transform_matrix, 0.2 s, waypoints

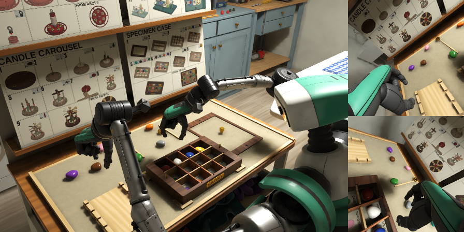R 581 109 103, 3 2 -100, 84 54 3, 27, tips 15 18 125, 15 75 125, 7 44 72, -10 39 63, -21 39 57. L 552 421 185, 1 1 -100, -100 1 -1, 22, tips 15 -21 124, 15 -73 126, 6 -43 74, -10 -40 66, -21 -39 60. Base. Camera -51 763 709, 60 -62 -50, -72 -70 1
right matrix: -0.540 0.841 0.030 0.581 0.841 0.540 0.015 0.109 -0.004 0.034 -0.999 0.103; gripper: 0.027; thumb: 0.015 0.018 0.125; index: 0.015 0.075 0.125; middle: 0.007 0.044 0.072; ring: -0.010 0.039 0.063; little: -0.021 0.039 0.057
left matrix: -0.009 -1.000 0.007 0.552 -1.000 0.009 0.011 0.421 -0.011 -0.007 -1.000 0.185; gripper: 0.022; thumb: 0.015 -0.021 0.124; index: 0.015 -0.073 0.126; middle: 0.006 -0.043 0.074; ring: -0.010 -0.040 0.066; little: -0.021 -0.039 0.060
base: 0.000 0.000 0.000

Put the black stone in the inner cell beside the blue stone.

right matrix: -0.473 0.880 0.043 0.608 0.881 0.473 0.012 0.058 -0.010 0.044 -0.999 0.101; middle: 0.007 0.044 0.073; ring: -0.010 0.039 0.064; little: -0.021 0.039 0.060
left index: 0.015 -0.072 0.125
